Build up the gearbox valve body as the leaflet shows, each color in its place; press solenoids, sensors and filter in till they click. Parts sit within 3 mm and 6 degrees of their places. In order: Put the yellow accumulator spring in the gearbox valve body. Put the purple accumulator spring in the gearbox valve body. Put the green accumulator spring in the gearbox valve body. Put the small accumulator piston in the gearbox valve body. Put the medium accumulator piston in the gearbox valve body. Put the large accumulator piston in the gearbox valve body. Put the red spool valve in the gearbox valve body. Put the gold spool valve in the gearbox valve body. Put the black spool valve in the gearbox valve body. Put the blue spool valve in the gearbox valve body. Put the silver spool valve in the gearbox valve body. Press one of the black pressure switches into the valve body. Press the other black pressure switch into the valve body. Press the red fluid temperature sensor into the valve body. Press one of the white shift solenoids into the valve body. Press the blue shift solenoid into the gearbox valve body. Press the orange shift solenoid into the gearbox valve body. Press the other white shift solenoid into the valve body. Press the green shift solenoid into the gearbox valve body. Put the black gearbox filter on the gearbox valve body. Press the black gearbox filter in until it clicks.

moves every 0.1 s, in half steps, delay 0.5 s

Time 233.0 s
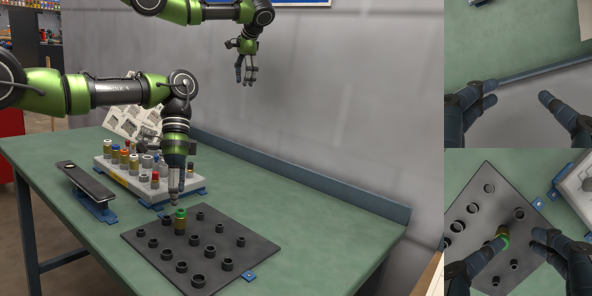C518 R479587418502599510491490599035t500473646i512526647m488526647e404522383 L520532536500600500462500592053t500536646i512466647m488466647e442477499

hold
R497518499
R499536498
R500548500
R500546500
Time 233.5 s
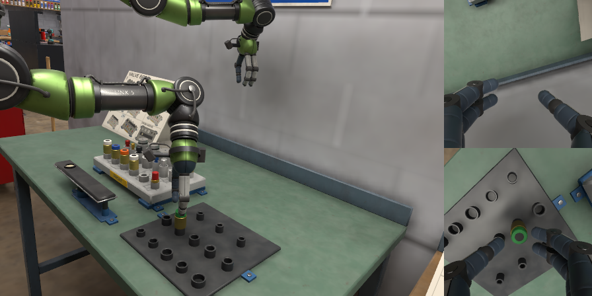C518 R482590413499600504481496598035t500473646i512526647m488526647e405522383 L520532536500600500462500592053t500536646i512466647m488466647e442477499

R497530499
R497514499
hold
Rt500505500i500496500m500495500
Rt500506500i500495500m500494500
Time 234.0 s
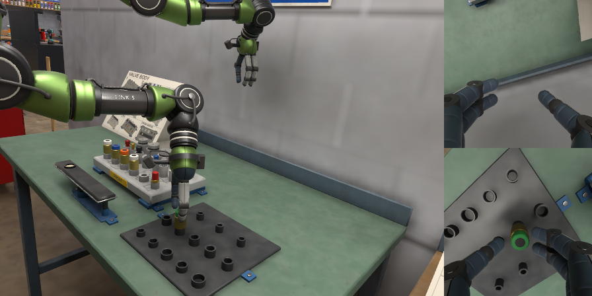C518 R482595413499600503480497598035t500473646i512526647m488526647e406522384 L520532536500600500462500592053t500536646i512466647m488466647e442477499

Rt500506500i500495500
Rt500506500i500495500m500494500
Rt500506500i500495500m500494500
Rt500506500i500495500m500494500
Rt500505498i500497499m500496498
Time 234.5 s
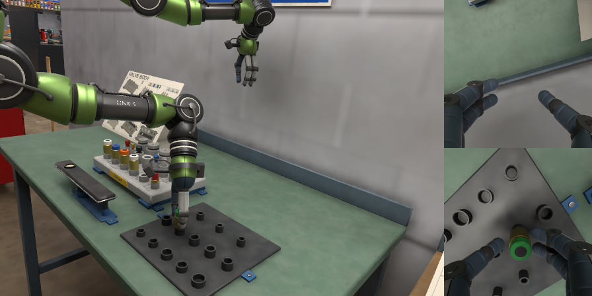C518 R482599413500600503481497598034t500474646i512525647m488525647e407521384 L520532536500600500462500592053t500536646i512466647m488466647e442477499

Rt500514494i500490497m500489496
Rt500522489i500484493m500483492
Rt500523488i500482492m500481492
R499494498t500522489i500481492m500480492
R497478499
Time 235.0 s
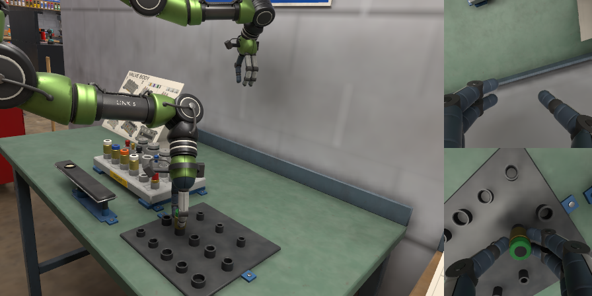C518 R482599413500600503481497598021t500481647i512519647m488519648e407521384 L520532536500600500462500592053t500536646i512466647m488466647e442477499

R496460501t500521490
R490456508500492500500
R485460518498482501500
R473468531498472501500
R464472541497462499500
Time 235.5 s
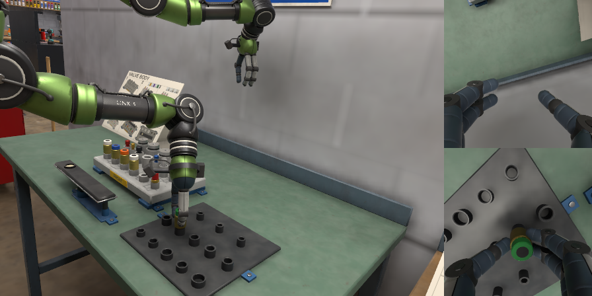C518 R483598413500600503481497598017t500484644i512519646m488518647e407521384 L520532536500600500462500592053t500536646i512466647m488466647e442477499

R457476546497456499500
R454476547499454498500
R451476546500454500500
R451476546500454500500
R450478544498454501500
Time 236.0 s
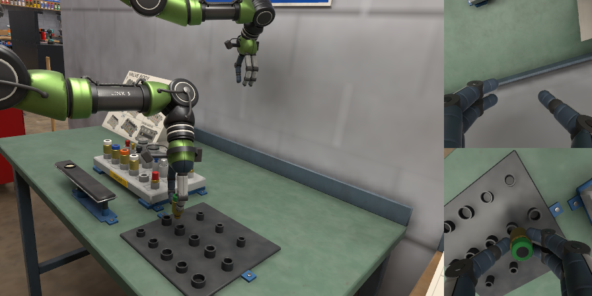C518 R480591416499600503470497595017t500484644i512519646m488518647e404522383 L520532536500600500462500592053t500536646i512466647m488466647e442477499

R451478546500454500500
R451478546500454500500
R452478548500454500500
R454480547500454500500
R458482548501454502500
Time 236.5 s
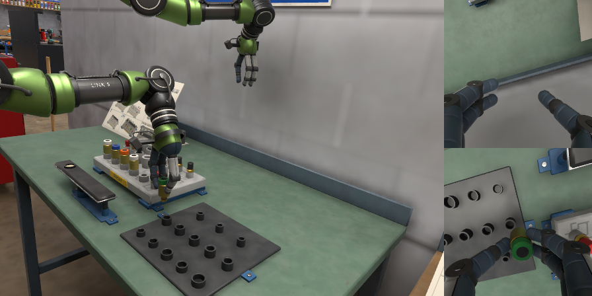C518 R470586427499600501439499579017t500484644i512519646m488518647e397523381 L520532536500600500462500592053t500536646i512466647m488466647e442477499

R463484550501454502500
R466488551501454502500
R470492552501454502500
R474496555503454501500
R478500555503454501500
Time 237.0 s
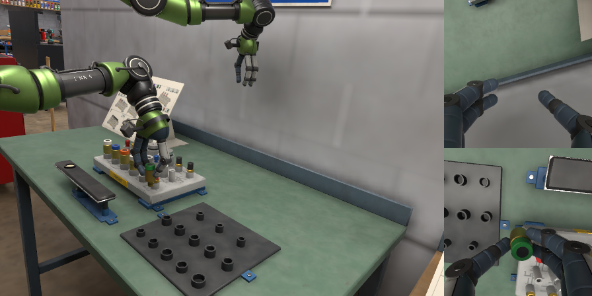C518 R460581437499600500416500554017t500484644i512519646m488518647e392524378 L520532536500600500462500592053t500536646i512466647m488466647e442477499

R482502556503454501500
R486506554501456502500
R489512551501458502500
R493516543503466501500
R496518534503474501500
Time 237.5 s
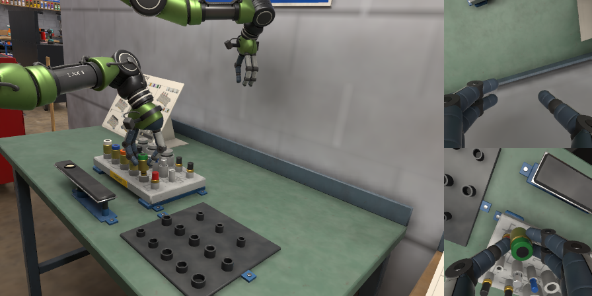C518 R453580449498600499402498521017t500484644i512519646m488518647e391524379 L520532536500600500462500592053t500536646i512466647m488466647e442477499

R496512518t500520491i500481492m500480492
R498506507
hold
hold
hold
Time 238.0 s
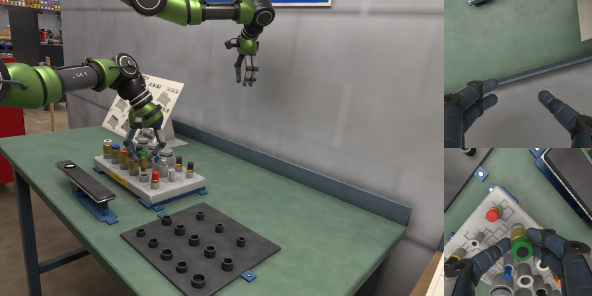C518 R451582460497600499400497491017t500484644i512519646m488518647e393524383 L520532536500600500462500592053t500536646i512466647m488466647e442477499

hold
R497498499501498502500
R499502498501498504500
R503506497501500508500
R503510497501500508500
R501512497
R499512496
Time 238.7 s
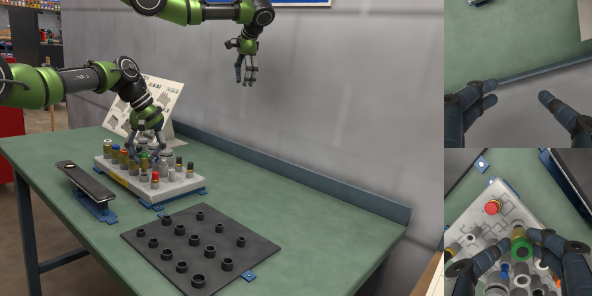C518 R451584462497600499401497487017t500484644i512519646m488518647e394523384 L520533536500600500462500592053t500536646i512466647m488466647e442477499

R497512497
R497514497
R497514499
R499512498
R499512498
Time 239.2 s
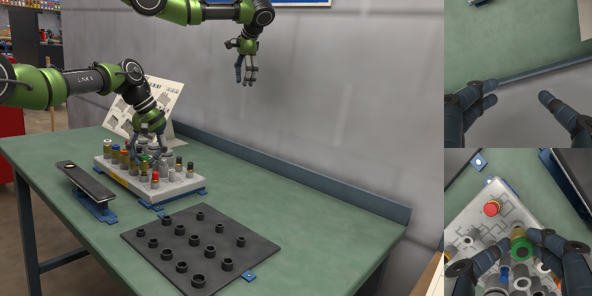C518 R451586462492600500401492486017t500484644i512519646m488518647e394523385 L520533536500600500462500592053t500536646i512466647m488466647e442477499

R499512498
R497512499
R497514497
R497518497
R497522497
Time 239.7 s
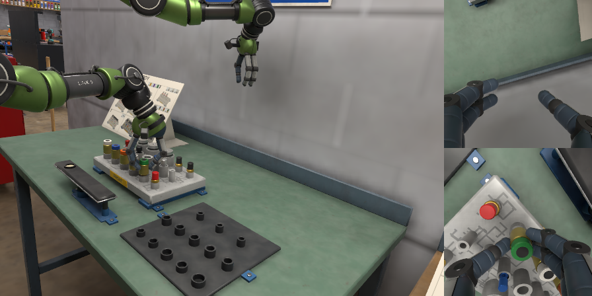C518 R451589462492600500401492486017t500484644i512519646m488518647e395523385 L520532536500600500462500592053t500536646i512466647m488466647e442477499

R497518497
R497512497t500521490i500482494m500481493
R497508497
R497502497
R497498497
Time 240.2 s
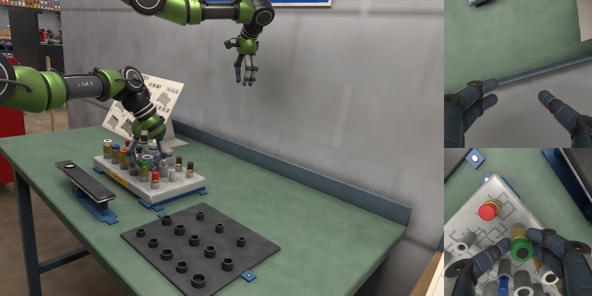C518 R451590462493600500401493486017t500484644i512519646m488518646e395523385 L520532536500600500462500592053t500536646i512466647m488466647e442477499

R497494497
R497492497
hold
hold
hold
R497498497
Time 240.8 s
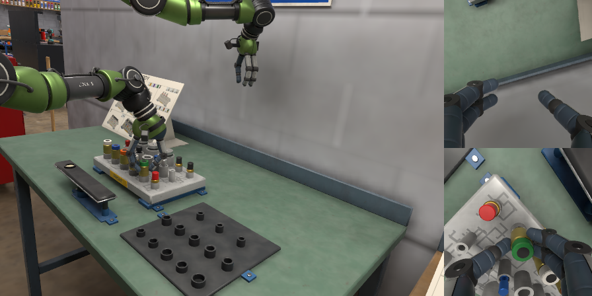C518 R452590462492600500401492486017t500485644i512519646m488519647e395523385 L520533536500600500462500592053t500536646i512466647m488466647e442476499

hold
hold
hold
hold
hold
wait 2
